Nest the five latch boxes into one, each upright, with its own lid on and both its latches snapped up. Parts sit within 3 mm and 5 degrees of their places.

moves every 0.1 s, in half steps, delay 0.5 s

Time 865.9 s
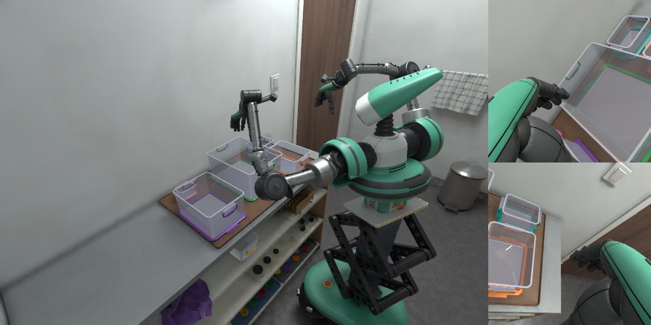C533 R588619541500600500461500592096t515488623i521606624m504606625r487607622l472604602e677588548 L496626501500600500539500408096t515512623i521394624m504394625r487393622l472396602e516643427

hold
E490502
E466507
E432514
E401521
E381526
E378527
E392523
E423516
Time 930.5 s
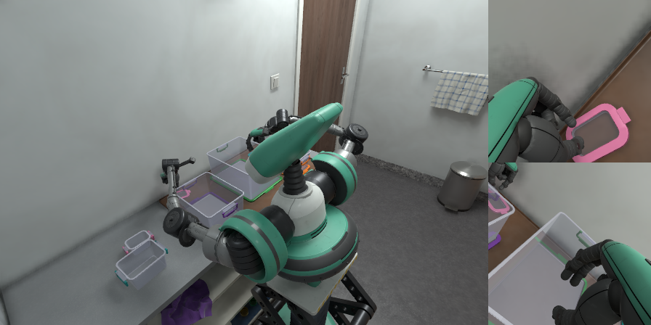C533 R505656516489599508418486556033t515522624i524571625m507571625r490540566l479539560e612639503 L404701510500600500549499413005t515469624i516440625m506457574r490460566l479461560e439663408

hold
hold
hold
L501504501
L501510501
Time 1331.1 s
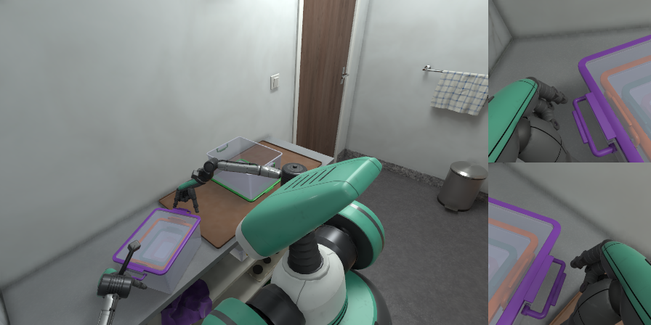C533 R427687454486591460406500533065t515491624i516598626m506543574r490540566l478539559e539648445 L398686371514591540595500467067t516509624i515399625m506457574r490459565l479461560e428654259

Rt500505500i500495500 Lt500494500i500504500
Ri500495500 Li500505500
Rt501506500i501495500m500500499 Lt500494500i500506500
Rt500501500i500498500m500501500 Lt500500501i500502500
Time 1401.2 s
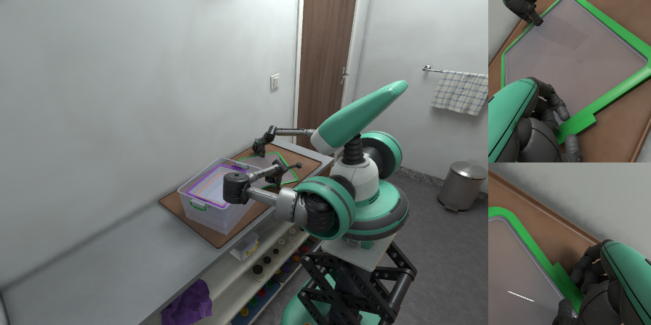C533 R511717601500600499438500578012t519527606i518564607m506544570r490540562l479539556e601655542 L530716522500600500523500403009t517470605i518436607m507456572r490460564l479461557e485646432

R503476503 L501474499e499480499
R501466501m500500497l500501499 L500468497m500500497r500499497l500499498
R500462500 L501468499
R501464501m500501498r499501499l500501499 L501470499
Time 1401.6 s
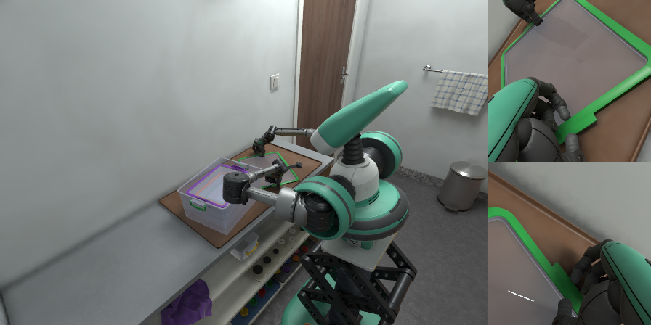C533 R511716601500600499438501578012t519527607i518563607m506544567r490540559l479539554e601655542 L530715522500600500523500403008t518470606i519436608m507456568r490460561l480461554e485645432

R501472501 L500476500m500499498r499499499l500499499
R500480503 L499482499
Rr500502499l500501499
Lt500496498r500499499l500499500
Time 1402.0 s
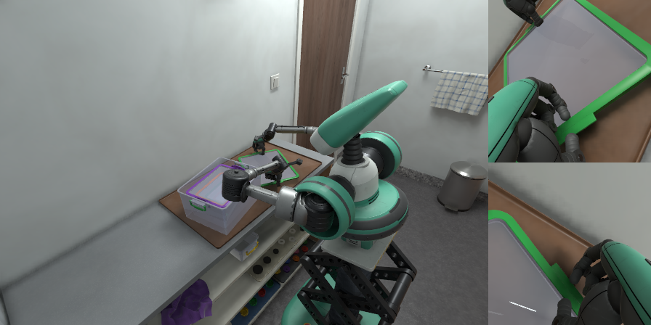C533 R511711601500600500438500578011t519527608i518563608m506544564r490540557l479540552e602652543 L530709522500600500523500403008t518469606i518436608m507456565r490459557l479460552e485642431

R501498501
hold
R501496501 L503498497
R501486501t497506495 L503488497
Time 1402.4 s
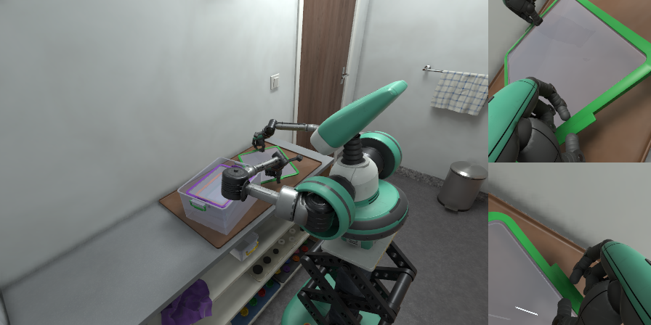C533 R511707601500600500438500578012t519527608i518563608m506545563r490542556l478541551e602651543 L530706522500600500523500403009t518469606i518436608m507455563r490458557l479459551e485640431

R501472501 L501474499
R501450501 L501454499
R501430501 L501432499e500462492
R501410501 L501412499e502452490
R501398501 L501400499e503454492
R501392501 L500396497e503454489
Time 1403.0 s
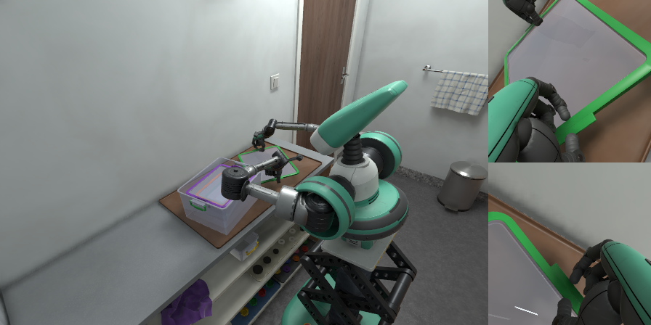C533 R511705601500600499438500578012t519527608i518563608m506545563r490543556l478542551e603650544 L530704522500600500523500403009t518469606i518436608m507455563r490458556l478458551e485639431

R500392500 L497394497e504454487
R499398496500502500500 L492402491500502500500e502460482
R497414486500504500500 L482418481500506500500
R491434473500508500500 L464438465501510501500
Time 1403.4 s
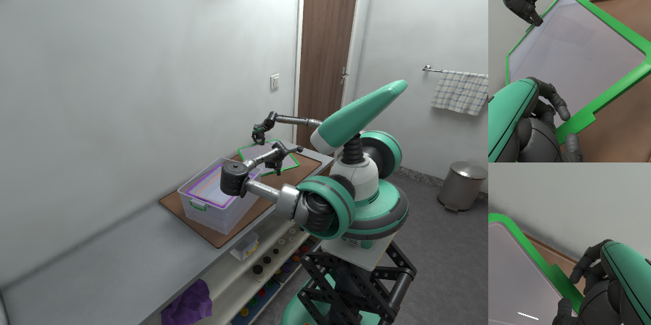C533 R511690601500600500438500578012t519527607i518563608m506545563r490543556l478542551e603643544 L530689522500600500523500403009t518469606i518436608m507455563r490458556l478458551e485630429

R485454462501512501500 L447458451501514501500
R481474449501518501500e497480497 L432478438501516501500
R480486439500520500500e500482494 L421492429500520500500
R480494433500522500500 L416498425500522500500
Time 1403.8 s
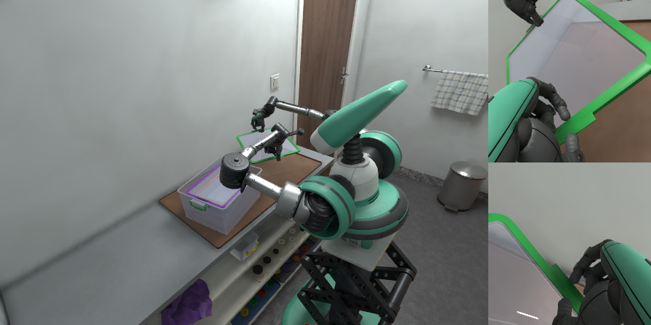C533 R511669600500600500439500579012t519527607i518563608m506545563r490543556l478542551e601635543 L529668521500600500522500402009t518469606i518436608m507455563r490458556l478458551e485622425

R479496432500522503500 L415502426500522503500e483526399
R477498430500522503500 L415500426500522503500
R479498429500522500500 L415500429500522503500
R479498429500522500500 L415500429500520503500
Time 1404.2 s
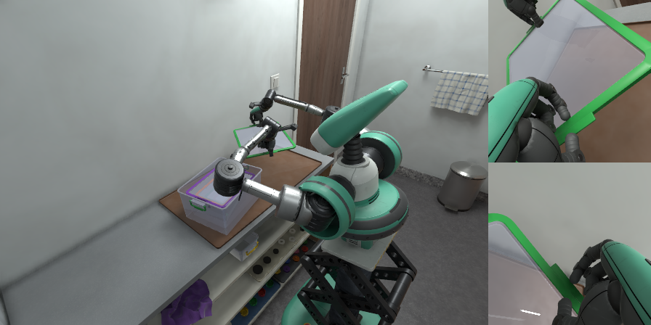C533 R507661591499600500447499585012t519527607i518563608m506545563r490543556l478542551e600630542 L517660510499600501512501401009t518469606i518436608m507455563r490458556l478458551e479625408

R479496426500522500500 L414500431500520503500
R479496426500522500500e465484478 L414500431499522501500
R479496426500522500500 L413500433500522500500
R479498423501522501500 L413500433500522503500
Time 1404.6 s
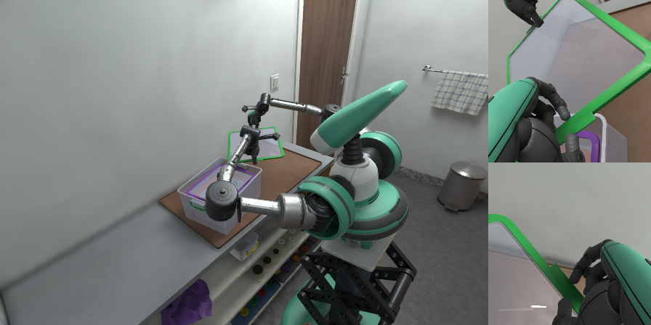C533 R503661576497600500462499592012t519527607i518563608m506545563r490543556l478542551e597629540 L499660495498600501495501400009t518469606i518436608m507455563r490458556l478458551e476631388

R479500423500524503500 L415500435500522503500
R477500422499524501500 L413500436500522503500e507504476
R477498422500522500500 L413500439500520503500e506500483
R477498419500522500500 L415500441500520503500
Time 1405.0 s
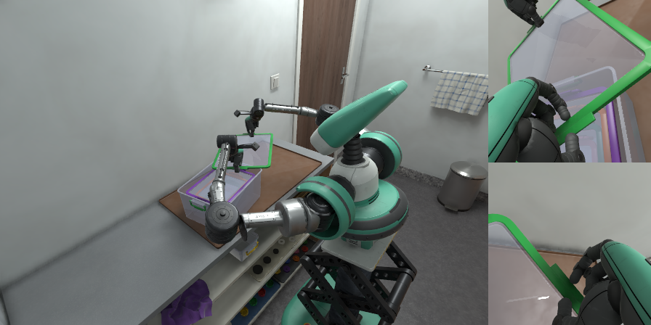C533 R498661560497600501477498597012t519527607i518563608m506545563r490543556l478542551e590627536 L482660481497600502479501402009t518469606i518436608m507455563r490458556l478458551e478636375

R479502420500522500500 L418502441499520501500
R480514428500520500500e460498455 L427514448499518501500
R484526440500516500500e467490460 L439528456497516503500t500497500i501510495r500499500
R488534459500512500500e478498471 L455536468499512501500
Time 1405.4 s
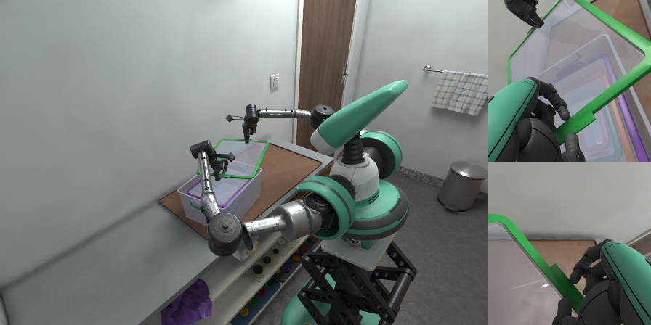C533 R493661543496600501493498600012t519527607i518563608m506545563r490543556l478542551e580626529 L464660468496600503463501407009t518469606i518436608m507455563r490458556l478458551e480638369

R492538474500508500500 L469540480499506501500
R499536490 L485538490
R503530500 L493532496499500501500
R504516504 L497518497
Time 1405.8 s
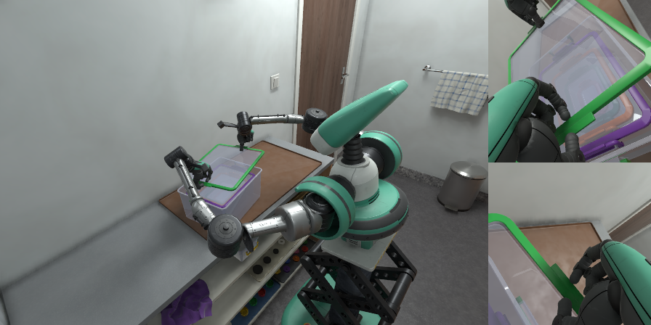C533 R488663527495600503508498600012t519527607i518563608m506545563r490543556l478542551e571625520 L448662456496600504450501413009t518469606i518436608m507455563r490458556l478458551e479639370

hold
hold
hold
hold
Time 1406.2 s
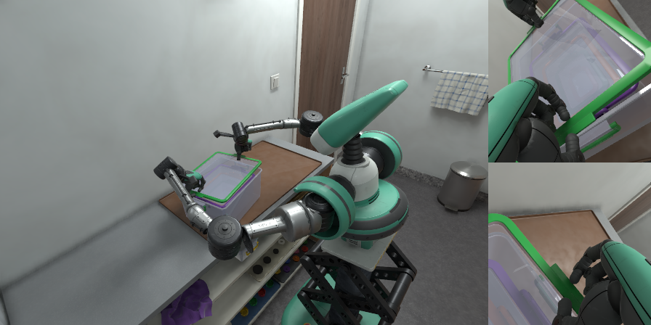C533 R486671521496600503512498599012t519527607i518563608m506545563r490543556l478542551e568628517 L443670453496600504446501416009t518470607i518436608m507455563r490457556l478458551e480641370

R506500506501502501500 L497502500500500503500
R508502503501504504500 L497504500
R510502502501504504500 L497504500501502504500
R510502502503504503500 L497502500501502504500
R508500503t496506495i501494498 L497502500
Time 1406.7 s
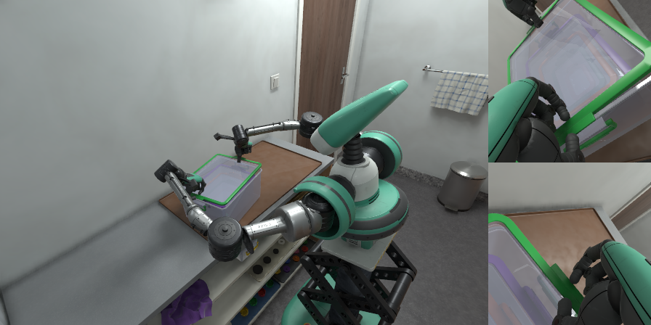C533 R486672521495600503512498599012t519527607i518563608m506545563r490543556l478542551e568628518 L443671453495600504446501416009t518469607i518436608m507455563r490457556l478458551e480641370

hold
hold
hold
hold
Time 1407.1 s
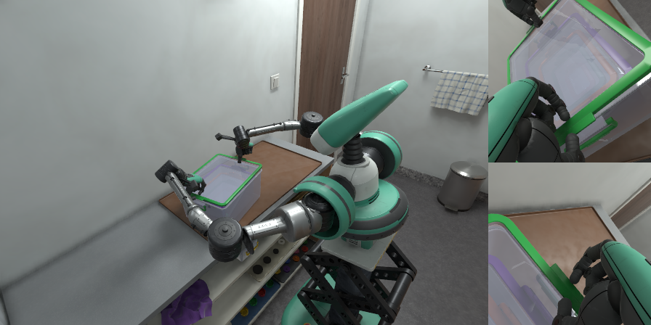C533 R487673521493600504515497599012t519527607i518563608m506545563r490543556l478542551e569629519 L443672453493600505444500417009t518469607i518436608m507455563r490457556l478458551e480641369

R504504504 L496506499
R504508504500502500500 L494510500500500500500
R503512506 L494514500
R503512506 L496514499
R503510506 L496512499
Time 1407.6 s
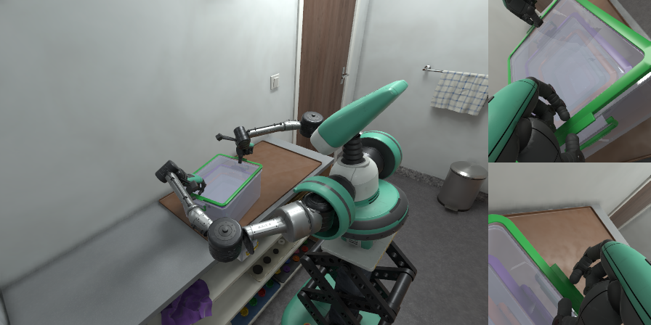C533 R488673521493600504515497599012t519527607i518563608m506545563r490543556l478542551e569629519 L443672453493600505444500417009t518469607i518436608m507455563r490457556l478458551e480641369

R503506506 L497508500
R503504506 L499508499
R504506504 L499510499
hold
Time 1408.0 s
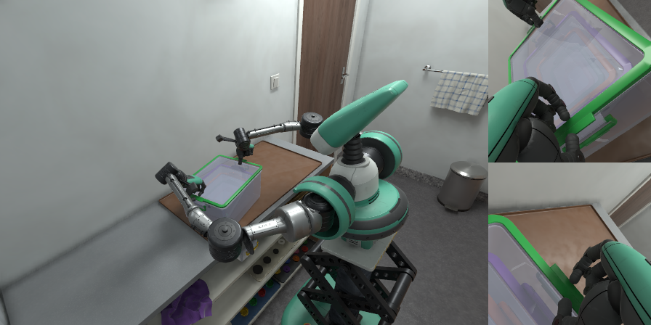C533 R487675521493600504516497599012t519527607i518563608m506545563r490543556l478542551e569630519 L442674454493600506443501418009t518469607i518436608m507455563r490457556l478458551e480642369

R503506506
hold
hold
R503502506 L496504499
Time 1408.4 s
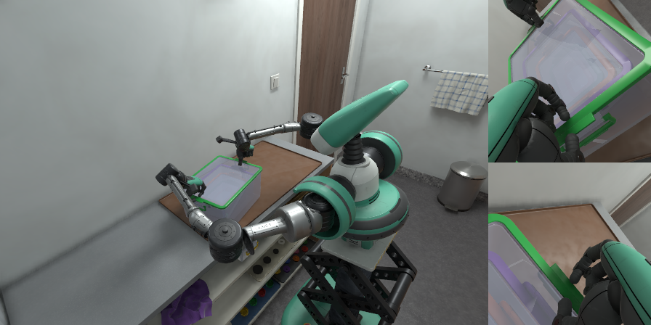C533 R488676521492600504516497599012t519527607i518563608m506545563r490543556l478542551e569630519 L442675454493600506444501417009t517470606i518436608m507455563r490457556l478458551e480642369

R503498506 L496500499
R501498507
L496502501
R501500507
L496502499
R501500504 L496504496
R501500501 L497504494
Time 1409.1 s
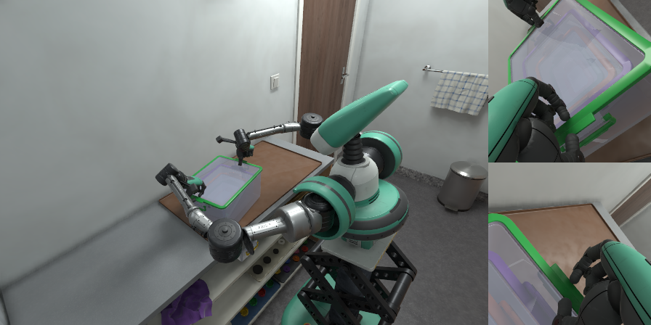C533 R487676521493600504516497599012t519527607i518563608m506545563r490543556l478542551e569630519 L442675454493600506443501418009t518470607i518436608m507455563r490457556l478458551e480642369

R503500500 L497504494
R504500501 L497504494
R506500503 L499504496
R507500504 L501504499
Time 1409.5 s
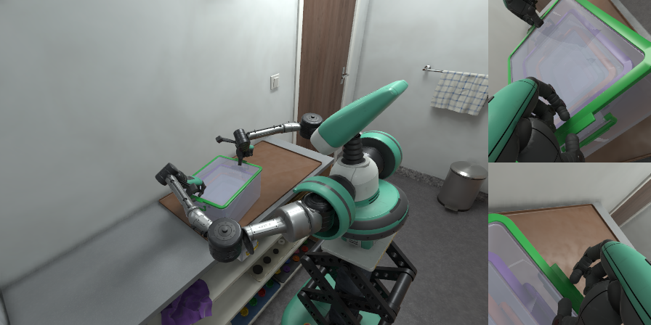C533 R487676521493600504516497599012t519527607i518563608m506545563r490543556l478542551e569630519 L442675454493600506443501418009t518469607i518436608m507455563r490457556l478458551e480642370

R507500507 L501504499
R507500507 L500504500
R506500509 L499502501
L499500501
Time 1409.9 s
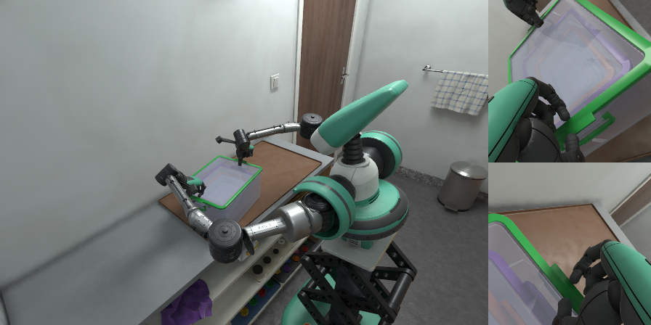C533 R487676520493600504516497599012t519527607i518563608m506545563r490543556l478542551e569630519 L442675453493600506443501418009t518469607i518436608m507455563r490457556l478458551e480642369

R503498509 L497500503
R501498510
R500500508 L496502501
L494502500
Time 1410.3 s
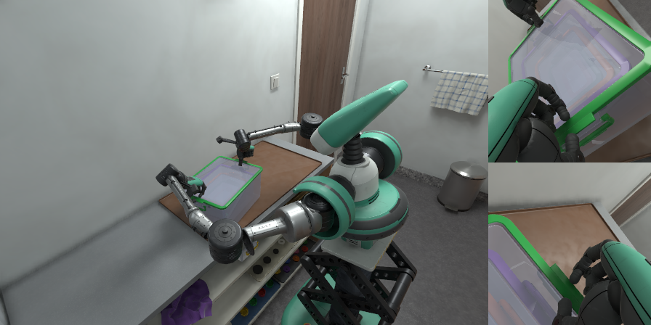C533 R488676520493600504516497599012t519527607i518563608m506545563r490543556l478542551e569631520 L443675454493600506443501418009t518469607i518436608m507455563r490457556l478458551e480642369

R503500506 L496502499
R503502503 L497504497
L497506497
R504502504 Lt499496498i502510494
hold
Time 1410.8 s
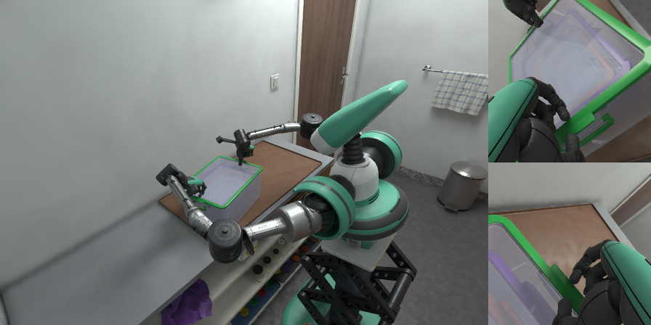C533 R488676521493600504516497599012t519527607i518563608m506545563r490543556l478542551e569631519 L442675454493600506443501418009t518469607i518436608m507455563r490457556l478458551e480642369

R503500506
hold
hold
Rt497505496i501495498 Lt499497499i501508496
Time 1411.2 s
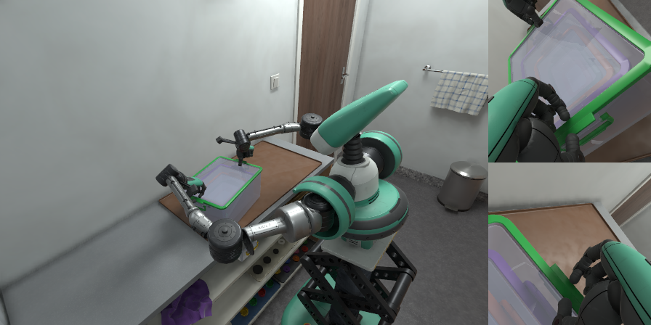C533 R488677521493600504516497599012t519527607i518563608m506545563r490543556l478542551e569631519 L442676454493600506443501418009t518469607i518436608m507455563r490457556l478458551e480643369

Rt499502499i500498500 Lt500499500i501503499
Rt500499500i500501500 Lt500501500i500499500
Rt500498500 Lt500502500i500499500
Rt500498500i500503500 Lt500503500i500498500
Rt499497500i499503500 Lt500503500i500498499
Rt498495499i499507500m500500502r500499501l500499501 Lt499506501i499495499m500500502r500501501l500501501
Rt498494499i499507499m500499506r500499502 Lt499507501i499494499m500501506r500500503l500502504
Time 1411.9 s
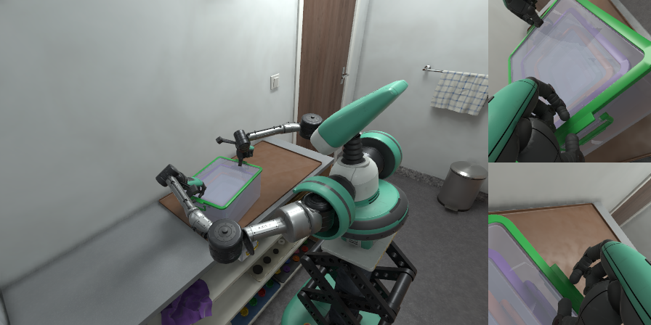C533 R487677521493600504516497599012t519527608i518563608m506545563r490543556l478542551e569631519 L442676454493600506444501417009t517469607i518435608m507455563r490457556l478458551e480643369

Rt498498499m500498507r500498506l501498505 Lt499505500i499496500r500502506l500501503
Ri500502500m500499507r500499505l501499504 Lm500500506r500501503l501501506
Rm500500506l501498506 Lm500500506r500503504
R501494499r500498503 L500494500r500502503l501501504
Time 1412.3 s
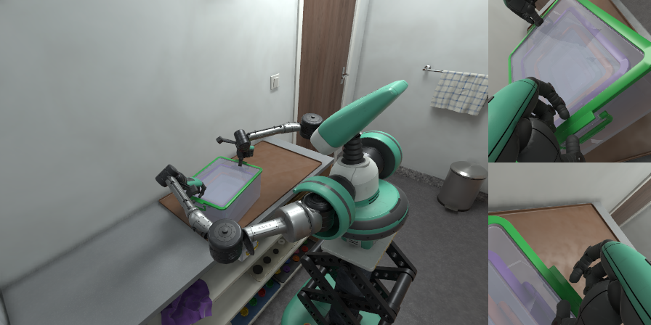C533 R488677521493600504516497599017t519524608i517566608m506545563r490543556l478542551e569631520 L442676453493600505444500417013t517472606i518433608m507455563r490457556l478458551e480643369

R501486499r500498503l500499504 L500486500l500500502
R500476500t500501500m500500501r500499503l500500502 L501476499r500500502
R500468500e500480494 L501468499m499500501l500500501
R500464500e502476493 L500464500r500499502e497484506
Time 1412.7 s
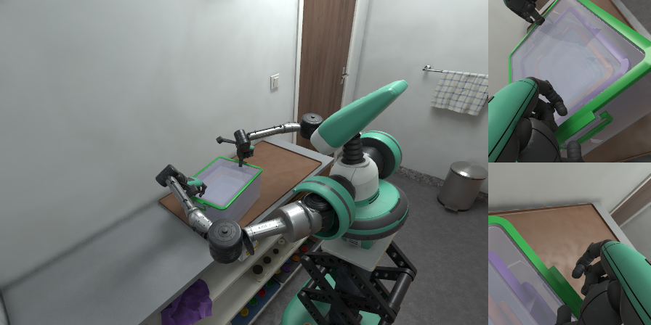C533 R488677521493600504516497599022t517521607i517572607m506543570r490541561l479540555e569631520 L442676453493600505444500417021t516478607i517428608m507456570r490459561l479460556e480643369

R501466499r500501501e502474493 L500466500
R501472499r500501501e502476493 L500474500
R500480500e502478493 L501482501
L500490500
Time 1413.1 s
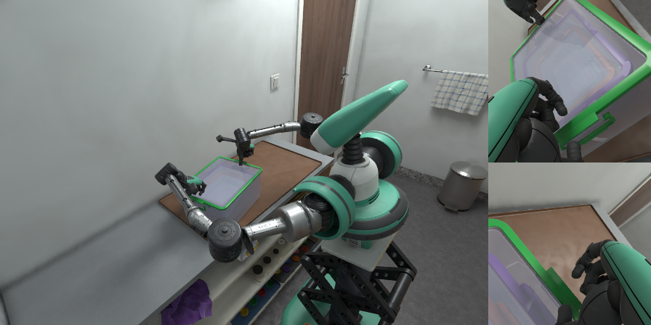C533 R488674521493600504516497599022t516521607i517572608m506543574r490539564l478539559e569629519 L442673453493600505444500417021t516478607i517428608m507456573r490461564l479461559e479642370

R500496500 L500496500
hold
hold
hold
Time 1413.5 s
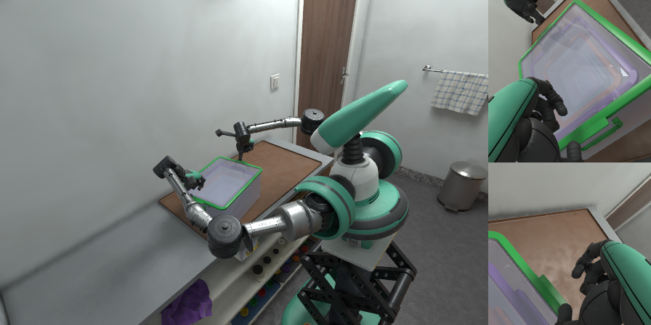C533 R488667521493600504516497599021t516522607i517572608m506543574r490540566l478539559e570624518 L442667453493600505444500417021t516478607i517428608m506456574r490460566l479461560e479639371

hold
L501500499
hold
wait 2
Lt501501501i500499502
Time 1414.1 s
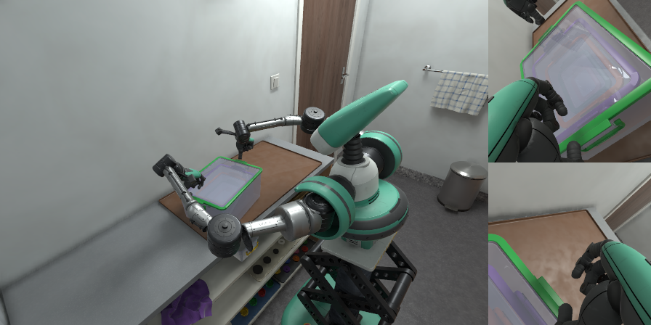C533 R488666521493600504516497599021t516522607i517572608m506543574r490540566l478539559e570623518 L442666453493600505444500417021t516478607i517428608m506456574r490460566l479461560e479639371

Lt501505508i498492510
Lt503517516i498480516
Lt499527516i499474514
Lt500527509i501479507
Lt498518501
Lt498509498i501494499
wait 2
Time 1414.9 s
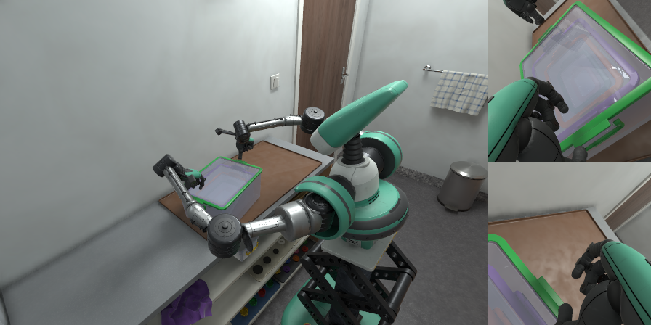C533 R488666521493600504516497599021t516522607i517572608m506543574r490540566l478539559e570623518 L442666453493600505444500417046t518493622i514408624m506456574r490460566l479461560e479639371

hold
hold
hold
Rt500499500i499501501
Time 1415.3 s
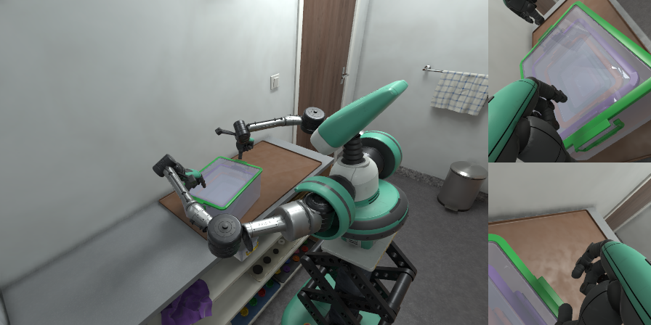C533 R488666521493600504516497599021t516522607i517572608m506543574r490540566l478539559e570623518 L442666453493600505444500417072t515512623i516395624m506456574r490460566l479461560e479639371

Rt501495507i498507509
Rt501485515i498519516
Rt502474516i499525515
Rt499472510i501524507
Rt498480502
Ri500506498
Rt498496499i500502499
hold
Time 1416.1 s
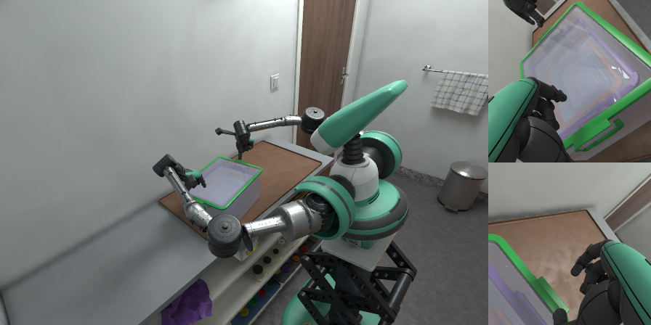C533 R488666521493600504516497599044t518508621i514591624m506543574r490540566l478539559e570623518 L442666453493600505444500417072t515513623i516395624m506456574r490460566l479461560e479639371

hold
hold
hold
hold
